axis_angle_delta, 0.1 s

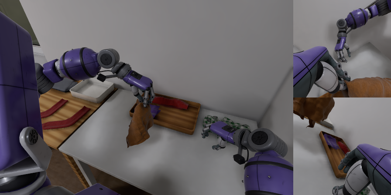R 539 -368 934, 17 20 -97, 61 74 26, 40, tips 15 19 124, 24 74 125, 6 75 125, -10 40 66. L 508 -97 1074, 2 -20 -98, -9 97 -21, 0, tips 11 -37 125, 25 -45 124, 4 -50 126, -10 -44 55. Base. Camera 85 -304 1468, 71 34 -61, 41 -91 -3

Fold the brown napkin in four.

right position: 0.3 0.0 -0.2; rotation: -0.07 0.99 0.08 0.2; gripper: 4.0; thumb: 0.0 0.0 0.0; index: 0.0 0.0 0.0; middle: 0.0 0.1 0.0; ring: 0.0 0.0 -0.1
left position: 0.4 0.1 -0.2; rotation: -0.02 1.00 -0.07 0.2; thumb: 0.7 -2.5 -1.0; index: -0.5 0.8 -0.4; middle: 0.1 1.1 -0.7; ring: 0.0 0.0 0.0
base: -0.2 0.0 0.1
